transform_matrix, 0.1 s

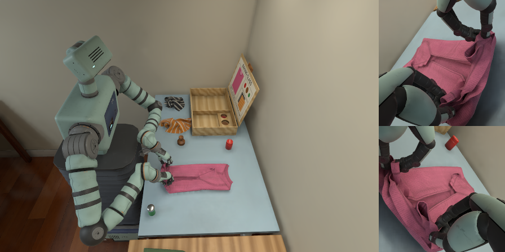R 335 -179 57, 0 0 -100, 93 36 0, 1, tips 14 35 103, 17 48 105, 4 48 105. L 323 -58 50, 0 0 -100, -96 29 0, 2, tips 14 -34 103, 17 -49 104, 4 -48 103. Base. Camera 421 -772 1042, 3 72 -70, 100 -2 2
right matrix: -0.362 0.932 -0.002 0.335 0.932 0.362 -0.002 -0.179 -0.002 -0.003 -1.000 0.057; gripper: 0.001; thumb: 0.014 0.035 0.103; index: 0.017 0.048 0.105; middle: 0.004 0.048 0.105
left matrix: -0.289 -0.957 -0.003 0.323 -0.957 0.289 -0.001 -0.058 0.002 0.003 -1.000 0.050; gripper: 0.002; thumb: 0.014 -0.034 0.103; index: 0.017 -0.049 0.104; middle: 0.004 -0.048 0.103
base: 0.000 0.000 0.000

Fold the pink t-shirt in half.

right matrix: -0.361 0.932 -0.001 0.344 0.932 0.361 -0.003 -0.180 -0.002 -0.002 -1.000 0.064; gripper: 0.000; thumb: 0.014 0.047 0.098; index: 0.017 0.038 0.101; middle: 0.004 0.044 0.103
left matrix: -0.298 -0.955 -0.004 0.339 -0.955 0.298 0.000 -0.055 0.001 0.004 -1.000 0.063; gripper: 0.000; thumb: 0.014 -0.046 0.098; index: 0.017 -0.040 0.101; middle: 0.004 -0.046 0.103
